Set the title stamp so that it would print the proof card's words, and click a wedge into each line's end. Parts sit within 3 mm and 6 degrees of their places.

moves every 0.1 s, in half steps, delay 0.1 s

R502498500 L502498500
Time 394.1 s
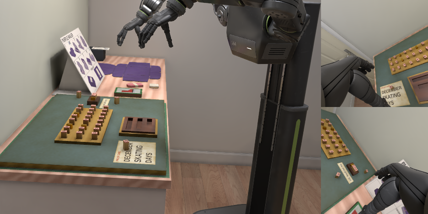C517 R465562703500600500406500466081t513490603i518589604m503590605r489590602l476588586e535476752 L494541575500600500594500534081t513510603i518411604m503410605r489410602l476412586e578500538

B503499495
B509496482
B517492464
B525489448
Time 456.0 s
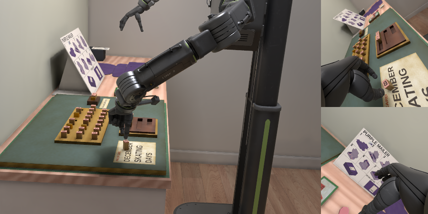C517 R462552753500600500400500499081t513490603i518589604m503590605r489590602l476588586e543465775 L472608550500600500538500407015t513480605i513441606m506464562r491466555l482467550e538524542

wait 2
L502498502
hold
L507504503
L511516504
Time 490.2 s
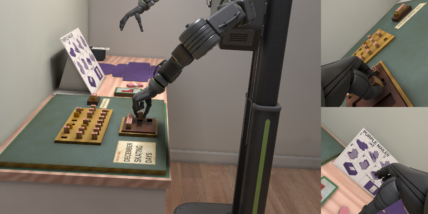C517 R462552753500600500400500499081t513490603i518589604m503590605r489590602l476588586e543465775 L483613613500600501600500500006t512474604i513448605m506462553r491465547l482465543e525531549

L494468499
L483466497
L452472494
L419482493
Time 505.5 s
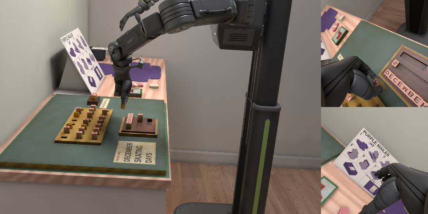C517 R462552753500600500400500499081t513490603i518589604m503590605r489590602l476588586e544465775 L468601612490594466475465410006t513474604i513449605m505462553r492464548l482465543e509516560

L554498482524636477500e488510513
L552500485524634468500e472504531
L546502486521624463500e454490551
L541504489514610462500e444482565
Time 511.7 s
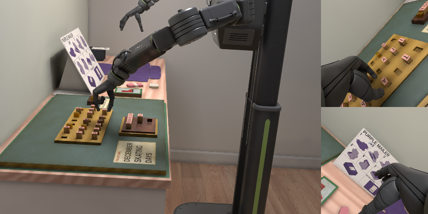C517 R462552753500600500400500499081t513490603i518589604m503590605r489590602l476588586e543465775 L449606603504600500599496490015t513480604i513441606m506463562r492466555l482467550e517524554

hold
hold
hold
hold
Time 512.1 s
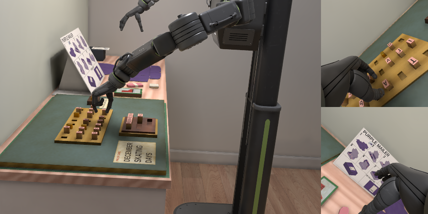C517 R462552753500600500400500499081t513490603i518589604m503590605r489590602l476588586e543465775 L447608603499600501600501499015t513480604i513441606m506463562r492466555l482467550e517527554

hold
L501512506
L501526514498498498500
L501536516
L501538512t500497500i500504500
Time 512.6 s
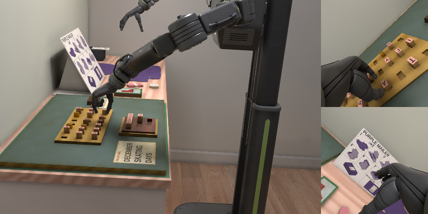C517 R462552753500600500400500499081t513490603i518589604m503590605r489590602l476588586e543465775 L447609604499600501600501499015t513480604i513441606m506463562r492466555l482467550e517528555

L502530508500498500500t500495500i500506500
L501520504i500506500
Lt499496500i500506500
L502504500t500496500i501506500
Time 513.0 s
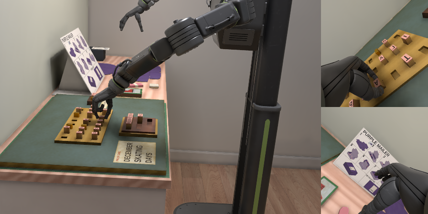C517 R462552753500600500400500499081t513490603i518589604m503590605r489590602l476588586e543465775 L447615606500600500600500500009t513476604i513446606m506463562r492466555l482467550e515532557

Lt500498500i500504499
Lt501494498i501507497m500500499r500500499l501500499
L502498500t501489496i501511495m500500497r500500497l501500498
L502492500t501488496i502512496
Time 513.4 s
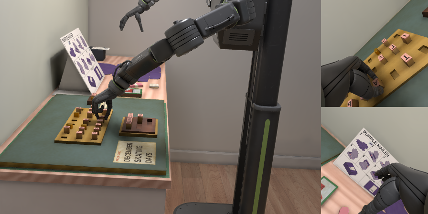C517 R462552753500600500400500499081t513490603i518589604m503590605r489590602l476588586e543465775 L447615606500600500600500500007t513476605i513448606m506463562r492466555l482467550e515532557

L502478500t501488496m500500497l500500498
L502464500m500500497r500500498l500500498e500476492
L504446499500506498500r500500498
L508434498501514494500t501489497m500500497r500500498l500500498
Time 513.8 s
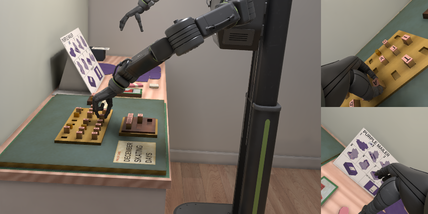C517 R462552753500600500400500499081t513490603i518589604m503590605r489590602l476588586e543465775 L447613606500600500600500500006t513474604i513449605m506463558r492466552l482467547e515531557

L516440499499538486500
L525454501495564477500m500500498r500500498l500499498
L535470501489592468500m500500498r500500498
L539480502484614465500
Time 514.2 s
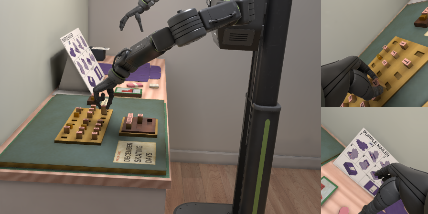C517 R462552753500600500400500499081t513490603i518589604m503590605r489590602l476588586e543465775 L449604605506600499599494485006t513475604i513449605m506463555r492466550l482466545e516523554

L544486505480626465500m500499498r499499498l500499499
L548492506480632472500e469474525
L553494507479636478500
L557498506481636486500
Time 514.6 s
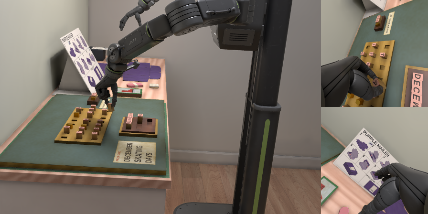C517 R462552753500600500400500499081t513490603i518589604m503590605r489590602l476588586e543465775 L456602605518596480569474433007t513475604i513449605m506462553r491465548l482465543e513516556

L558498504486638493500
L560498502493638495500e495506505
L561500499502638498500e503508497
L561500497509636496500e503510497
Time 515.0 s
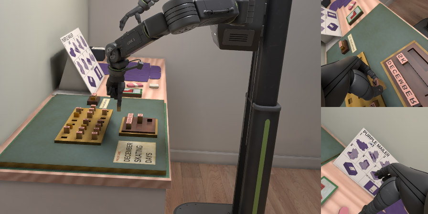C517 R462552753500600500400500499081t513490603i518589604m503590605r489590602l476588586e544465775 L464602605501593463507463407007t513475604i513449605m506462553r491465547l482465543e512516557

L558500496518636490500e505518497
L558500494523636483500e497520505
L554498493525636474500e485516516
L552500493523634466500e463502537
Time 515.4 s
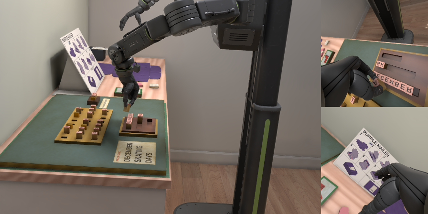C517 R462552753500600500400500499081t513490603i518589604m503590605r489590602l476588586e543465775 L472602605482595477442470424007t513475604i513449605m506462553r491465547l482465543e513518556

L546502494519622463500e446488554
L538504498512606463500e439480566
L528508498508578470500e447484560
L518514498504552479500e459496550
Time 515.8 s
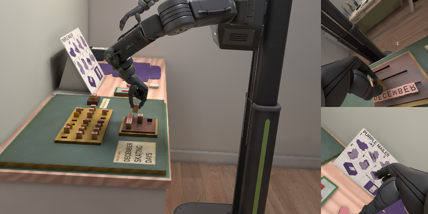C517 R462552753500600500400500499081t513490603i518589604m503590605r489590602l476588586e543465775 L479602605490600498403490476007t513475604i513449605m506462553r491465547l482465543e507517562

L512526497499528488500e473508536
L506538499499514496500e480518529
L504540499
L502534500500502500500
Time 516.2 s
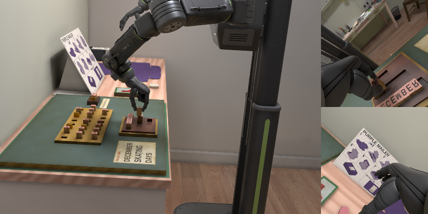C517 R462552753500600500400500499081t513490603i518589604m503590605r489590602l476588586e544465774 L482606605500600500400500499007t513475604i513449605m506462553r491465547l482465543e502517569

L502522500
hold
hold
hold
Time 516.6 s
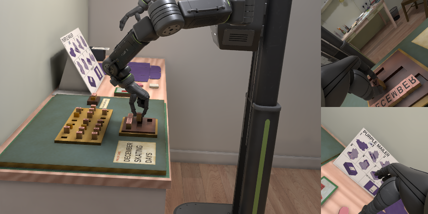C517 R462552753500600500400500499081t513490603i518589604m503590605r489590602l476588586e544465774 L482610605500600500400500500007t513475604i513449605m506462553r491465547l482465543e501519570

hold
L504500501
L505502505
L508504507
L508508509
L508510507
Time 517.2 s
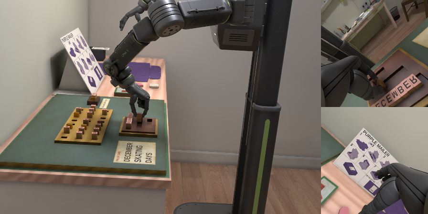C517 R462552753500600500400500499081t513490603i518589604m503590605r489590602l476588586e544465774 L482611605500600500400500500007t513475604i513449605m506462553r491465547l482465543e501520571

L505512503
L502512502
L500514502500500498500
L501514504
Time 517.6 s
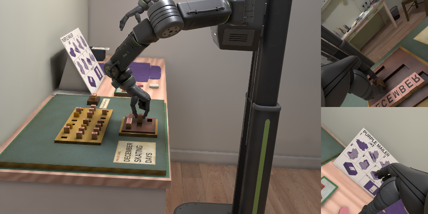C517 R462552753500600500400500499081t513490603i518589604m503590605r489590602l476588586e544465774 L483612606500600500400500500007t513475604i513449605m506462553r491465547l482465543e500521571

hold
hold
hold
hold
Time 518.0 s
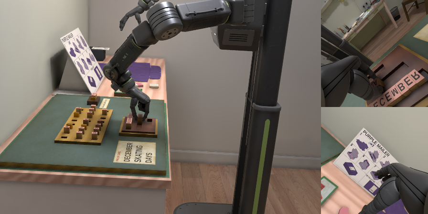C517 R462552753500600500400500499081t513490603i518589604m503590605r489590602l476588586e544465774 L483614607501600500400501500007t513475604i513449605m506462553r491465547l482465543e500523572

L502500500t502491498i502509497r500499499
Lt501496499i501504499r500499500
Lt500501500i500499500r500501500
Li499499500r500501500
L500500500t499502500i499498500
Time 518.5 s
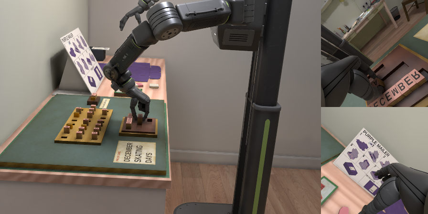C517 R462552753500600500400500499081t513490603i518589604m503590605r489590602l476588586e544465774 L483614607501600500400501500009t513476604i513448606m506462553r491465547l482465543e500523572

Lt500502500
Li500498500
L502496500i500497500m500500502r500500501l500500501
L502486500
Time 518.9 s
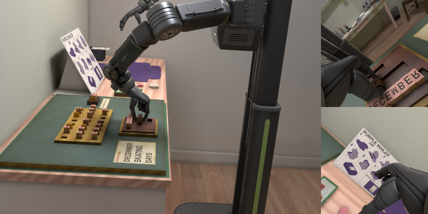C517 R462552753500600500400500499081t513490603i518589604m503590605r489590602l476588586e544465774 L482614607501600500400501500011t513477604i513446606m506462553r491465547l482465543e500523573

L502476500500498500500t500502500i500497500r500500501
L500466500500494502500i500497500m500502503r500500503l501502502
L497460503501486504500t500502500m500500503r500500503l500501503
L489462506499462515500m500500505l501501504e516470472
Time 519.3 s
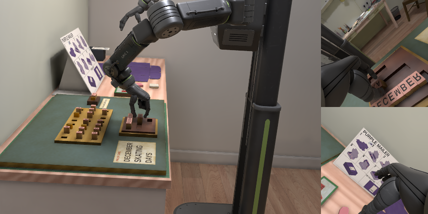C517 R462552753500600500400500499081t513490603i518589604m503590605r489590602l476588586e544465774 L482611607500600500400500498014t513479604i513442606m506463556r492466550l482466545e500521572

L480466512495436524500m499500505r500500502l500501503e523468464
L471476518491408533500m499501503l501501502e532478456
L462484522485386536500m500501502r500500502e532486458
L457492528481374535500l500500501e531498463
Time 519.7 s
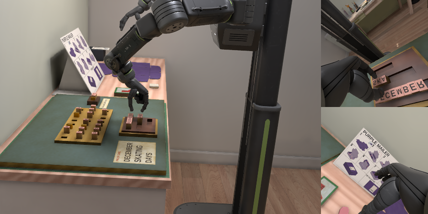C517 R462552753500600500400500499081t513490603i518589604m503590605r489590602l476588586e543465774 L479606609488599495407487466015t513480604i513441606m505463561r492466553l482467549e503517566

L451494531478368529500m500500501r500500502l500500501e515500483
L447498532478366521500
L446496532481364514500e492502510
L443498531488364509500r500500501
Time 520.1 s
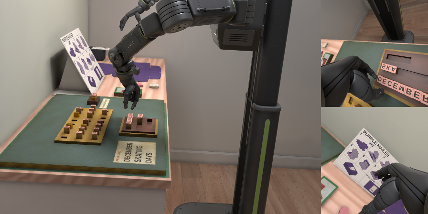C517 R462552753500600500400500499081t513490603i518589604m503590605r489590602l476588586e543465774 L471606613485595472453468418015t513480604i513441606m505464562r492466555l482467550e507516562

L445498528495364505500
L444498524503364503500
L443498522511366504500
L445498522519366510500e503510497
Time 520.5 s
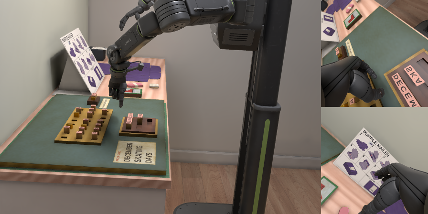C517 R462552753500600500400500499081t513490603i518589604m503590605r489590602l476588586e543465775 L463605617507593465520464409015t513480604i513441606m505464562r492466555l482467550e505516564

L447498520524366517500
L449498519526366525500
L453500520526368533500
L457502519521378539500
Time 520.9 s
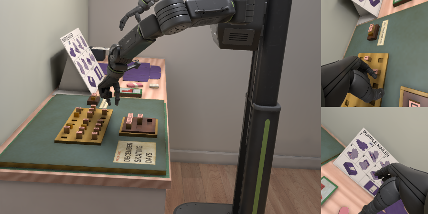C517 R462552753500600500400500499081t513490603i518589604m503590605r489590602l476588586e543465775 L455605620518597485578477442015t513480604i513441606m505464562r492466555l482467550e506517564

L461504519515392540500
L470508515509420533500
L480512510505446525500
L491512504e495526513
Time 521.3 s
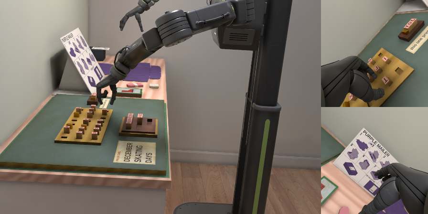C517 R462552753500600500400500499081t513490603i518589604m503590605r489590602l476588586e543465775 L449606624504600499599496491015t513480604i513441606m505464562r492466555l482467550e507527564

L496508501502486508500e494510509
L500504500
hold
hold
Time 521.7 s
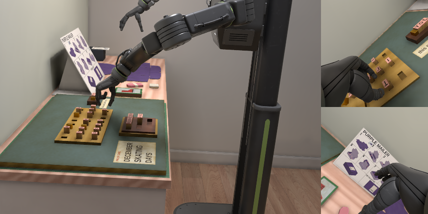C517 R462552753500600500400500499081t513490603i518589604m503590605r489590602l476588586e543465774 L447608624499600501600501500015t513480604i513441606m505464562r492466555l482467550e506530565

hold
L501512506
L499524513
L499536515
L501538512t500498501i500504500
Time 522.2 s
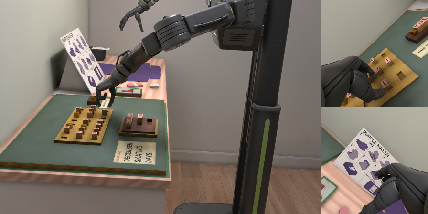C517 R462552753500600500400500499081t513490603i518589604m503590605r489590602l476588586e543465774 L447609625499600501600501500015t513480604i513441606m505464562r492466555l482467550e506531566

L502530508t500496501i500506500
L503520503t500495500i500506500
L502510500500498500500t500494500i501507500
Lt500494500i501507500
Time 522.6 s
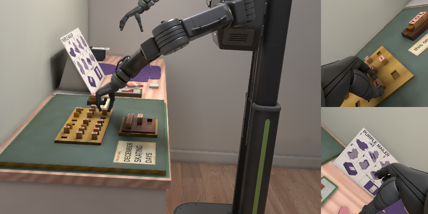C517 R462552753500600500400500499081t513490603i518589604m503590605r489590602l476588586e543465774 L447615626499600500600501500009t513477605i513446606m505464562r492466555l482467550e505534569

Lt500498499i500503499
Lt500494498i500507497r500500499
L502498500t501489496i502511496m500500497r500500497l500500498
L502492500t501487496i502512496l501500498
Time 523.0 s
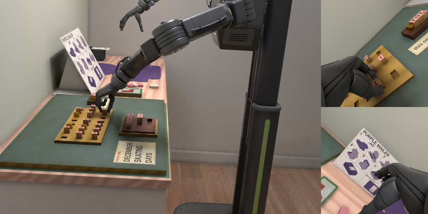C517 R462552753500600500400500499081t513490603i518589604m503590605r489590602l476588586e543465774 L447615626500600500600500501007t513476605i513448606m505463562r492466555l482467550e505535569

L502480500
L504464499500502500500t501487496i501513496m500500497r500500498l501499498
L505446497500506498500r500500498
L507434494499516494500e502450479
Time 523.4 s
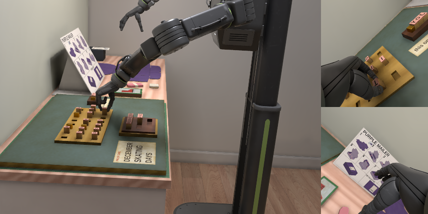C517 R462552753500600500400500499081t513490603i518589604m503590605r489590602l476588586e543465774 L447613627500600501600500500006t513474604i513449606m505463559r492466552l483467547e505534568

L514438489497538486500m500500497r500500498l500500498e506438472
L523452483495564477500e505426474
L533470474491592467500
L543480470486612462500m500500498r500499498l500500498
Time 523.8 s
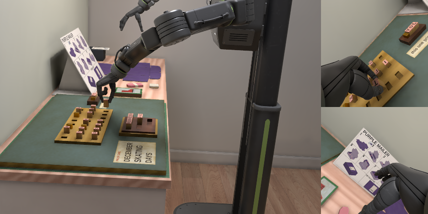C517 R462552753500600500400500499081t513490603i518589604m503590605r489590602l476588586e543465774 L449604625505600498599494485006t513474604i513449606m505463555r492466550l482466545e506525564

L546488468480626465500
L549492469478632472500
L551494471479634480500
L555496470481636486500i502513495m500499499r500499499l500499500
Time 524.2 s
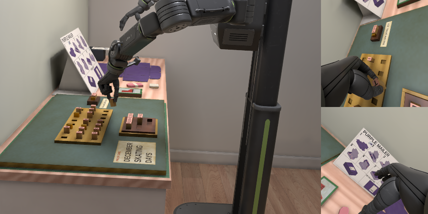C517 R462552753500600500400500499081t513490603i518589604m503590605r489590602l476588586e543465774 L456602620518596480569473433006t513474604i513449606m505463553r492465548l482466543e506515564

L558498467486638493500
L560500463493638495500e513506485
L561500460502638498500e522508477
L561500458509636496500e525510474
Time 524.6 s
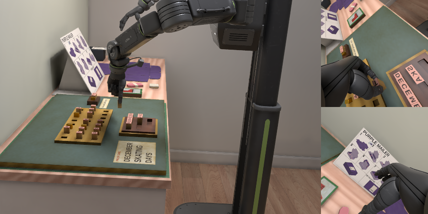C517 R462552753500600500400500499081t513490603i518589604m503590605r489590602l476588586e543465774 L464602614501593463507463407006t513474604i513449605m505462553r492464547l482465543e507516562

L561498458518636490500e524516477
L558500457523636483500e516520486
L556500455525636472500e502518500
L552500458523634466500e480502521
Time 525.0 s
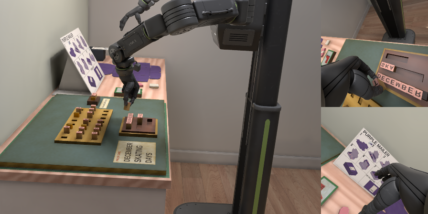C517 R462552753500600500400500499081t513490603i518589604m503590605r489590602l476588586e543465774 L472602608481595476442470424006t513474604i513449605m505462553r492464547l482465543e511517558

L547502461518624461500e461488539
L538504469512608463500e452480551
L528510478508580470500e456482550
L519514484504554479500e464492542
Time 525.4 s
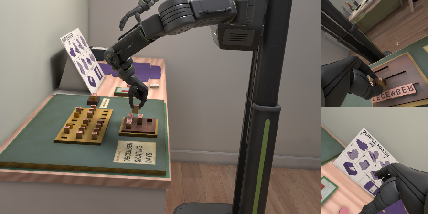C517 R462552753500600500400500499081t513490603i518589604m503590605r489590602l476588586e543465774 L479602603490600498403490476006t513474604i513449605m505462553r492464547l482465543e507517562

L512526489e473504534
L507538494e483518524
L503540497
L502534500
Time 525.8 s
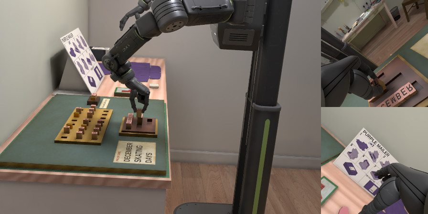C517 R462552753500600500400500499081t513490603i518589604m503590605r489590602l476588586e543464774 L482606601499600501400499499006t513474604i513449605m505462553r492464547l482465543e503516567

L502522500
hold
hold
hold
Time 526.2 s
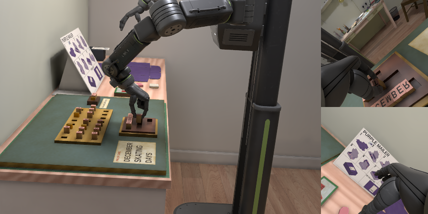C517 R462552753500600500400500499081t513490603i518589604m503590605r489590602l476588586e543465774 L482610601500600500400500500006t513474604i513449605m505462553r492464547l482465543e502519568

hold
L504500501
L505502505
L506504509
L508506509
L508510507
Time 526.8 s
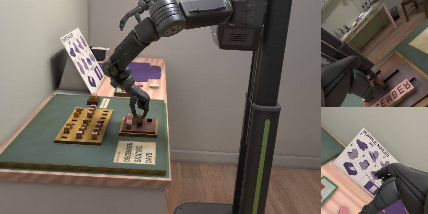C517 R462552753500600500400500499081t513490603i518589604m503590605r489590602l476588586e543465774 L482611602500600500400500500006t513474604i513449605m505462553r492464547l482465543e502519569

L505512503
L502514502
L500514502500500498500
L501514504
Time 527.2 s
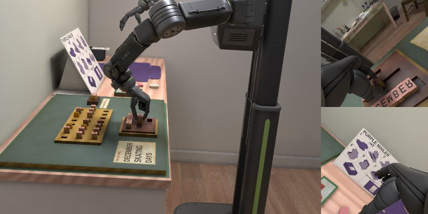C517 R462552753500600500400500499081t513490603i518589604m503590605r489590602l476588586e543465774 L483613603500600500400500500006t513474604i513449605m505462553r492464547l482465543e502521569

hold
hold
hold
hold
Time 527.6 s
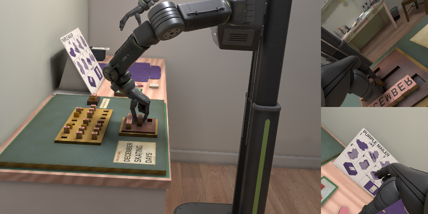C517 R462552753500600500400500499081t513490603i518589604m503590605r489590602l476588586e543465774 L483614603501600500400501500006t513474604i513449605m505462553r492464547l482465543e501522571

Lt501494498i501506498
L500502502t500499500i500500501
Lt500501500i500499500
Lt500502500i500499500
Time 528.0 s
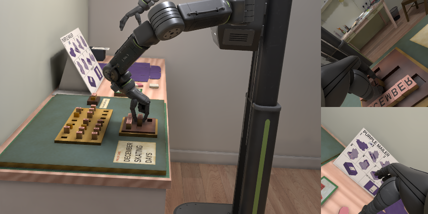C517 R462552753500600500400500499081t513490603i518589604m503590605r489590602l476588586e543465774 L483614603501600500400501500007t513475604i513448606m505462553r492464547l482465543e501522571

L500500500t500502500i500499499
Lt500502500i500498500
L502496498i500498500
L502494498
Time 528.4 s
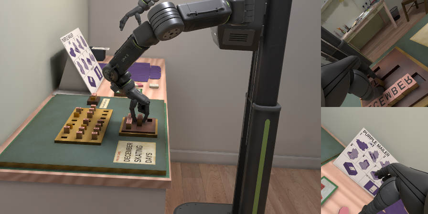C517 R462552753500600500400500499081t513490603i518589604m503590605r489590602l476588586e543465774 L482615603501600500400501500010t513477604i513446606m505462553r492464547l482465543e501523571

L502486498
L500476500t500501500i500498500m500501504r500500501l500500501
L498466502500494502500t500502500i500496500m500500505r500502505l500501504
L495460505499486506500m500502505r500501504e504474489
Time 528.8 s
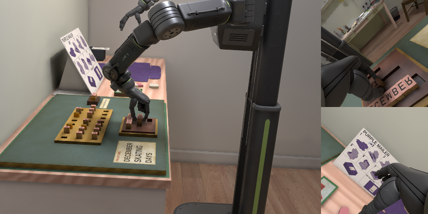C517 R462552753500600500400500499081t513490603i518589604m503590605r489590602l476588586e543465774 L482613603500600500400500500012t513478604i513444606m505462553r492464547l482465543e501522570

L484462514497462515500m500501505l500501502e510470481
L472466522495436524500m500500504r500500502l500500501e517470474
L458476534490408531500m500499503l500500501e524484468
L448484542485388536500m500500502l500500502e521492473
